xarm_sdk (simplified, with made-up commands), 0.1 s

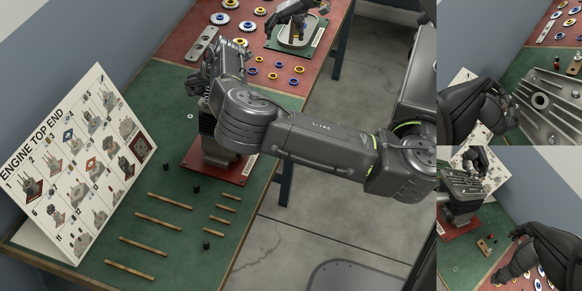R 455 -290 1065, -1 0 -100, 97 26 -1, 74, tips 12 -4 105, 20 83 105, 5 83 106, -8 34 55, -18 33 50. L 570 -12 1024, -10 4 -99, -93 34 11, 5, tips 15 -26 90, 16 -49 92, 5 -38 54, -8 -35 49, -18 -35 44. Base. Camera 150 930 1954, 26 -63 -73, -92 -38 1
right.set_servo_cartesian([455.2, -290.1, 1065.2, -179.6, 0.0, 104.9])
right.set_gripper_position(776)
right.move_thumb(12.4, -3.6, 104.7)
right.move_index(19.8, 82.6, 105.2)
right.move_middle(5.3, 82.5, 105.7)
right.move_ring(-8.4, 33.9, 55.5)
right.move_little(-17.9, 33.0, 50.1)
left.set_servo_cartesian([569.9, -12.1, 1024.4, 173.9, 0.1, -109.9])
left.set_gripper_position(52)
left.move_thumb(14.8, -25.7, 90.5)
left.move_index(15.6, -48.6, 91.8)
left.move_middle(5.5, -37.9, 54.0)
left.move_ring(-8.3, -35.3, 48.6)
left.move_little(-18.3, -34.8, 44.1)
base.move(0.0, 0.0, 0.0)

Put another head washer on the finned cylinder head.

right.set_servo_cartesian([455.3, -289.9, 1065.2, -179.6, 0.0, 104.9])
right.set_gripper_position(773)
right.move_thumb(12.2, -3.6, 104.7)
right.move_index(19.8, 82.1, 105.3)
right.move_middle(4.5, 82.8, 105.7)
right.move_ring(-8.5, 33.8, 55.5)
right.move_little(-17.4, 32.6, 49.7)
left.set_servo_cartesian([568.9, -14.6, 1021.1, 173.9, 0.1, -109.9])
left.set_gripper_position(0)
left.move_thumb(15.4, -29.8, 88.2)
left.move_index(16.4, -43.7, 89.5)
left.move_middle(5.5, -37.9, 53.9)
left.move_ring(-8.4, -34.6, 49.2)
left.move_little(-18.0, -34.9, 44.2)
base.move(0.2, 0.0, 0.0)
